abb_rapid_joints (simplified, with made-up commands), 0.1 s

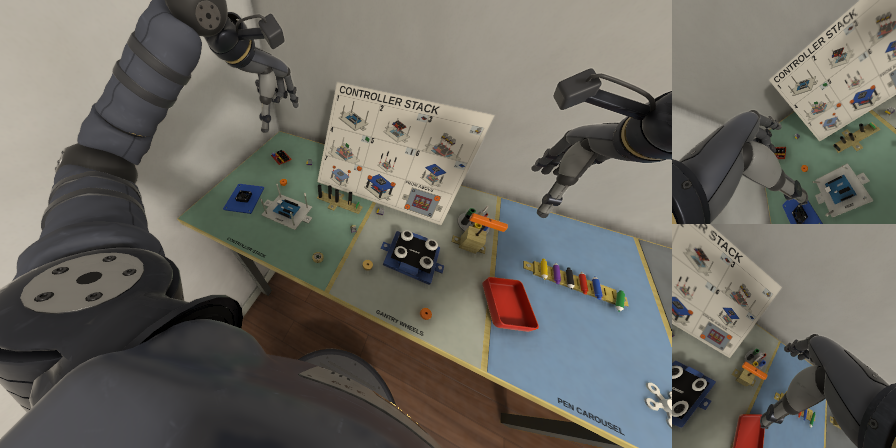R joints 84 42 -58 115 -118 103 -119, 524 -158 1093, 0 0 -100, 100 0 0, 96, tips 15 -12 123, 21 106 124, 4 106 125, -13 107 122, -28 104 102. L joints 63 66 -28 112 70 -98 31, 505 365 1106, 0 0 -100, -100 0 0, 72, tips 15 12 123, 15 -105 124, 6 -43 74, -10 -40 66, -22 -39 60. Torso joints 659. Head 27 53. Camera 116 33 1361, 53 27 -80, 45 -89 0
T_ROB_R: MoveAbsJ [84.2,41.7,-57.9,115.4,-117.9,103.0,-118.5], v10, fine, tool0;
T_ROB_R: g_MoveTo 96.0;
T_ROB_R: Set_thumb [14.9,-12.0,123.1];
T_ROB_R: Set_index [21.1,105.6,124.2];
T_ROB_R: Set_middle [3.9,106.3,125.3];
T_ROB_R: Set_ring [-12.5,106.7,121.6];
T_ROB_R: Set_little [-28.2,104.3,102.2];
T_ROB_L: MoveAbsJ [62.5,66.4,-27.7,111.8,70.2,-97.6,31.3], v10, fine, tool0;
T_ROB_L: g_MoveTo 71.7;
T_ROB_L: Set_thumb [15.2,12.3,123.0];
T_ROB_L: Set_index [15.4,-105.4,123.8];
T_ROB_L: Set_middle [6.1,-43.5,74.1];
T_ROB_L: Set_ring [-10.2,-40.2,66.4];
T_ROB_L: Set_little [-21.7,-38.9,59.5];
Set_torso [658.6];
Set_head [26.6,53.4];

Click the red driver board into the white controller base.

T_ROB_L: g_MoveTo 71.9;
T_ROB_L: Set_thumb [15.1,12.0,123.1];
T_ROB_L: Set_index [15.8,-105.7,124.2];
T_ROB_L: Set_middle [6.1,-43.4,74.0];
T_ROB_L: Set_ring [-10.4,-40.3,67.0];
T_ROB_L: Set_little [-21.5,-38.9,59.3];
Set_head [26.9,53.3];
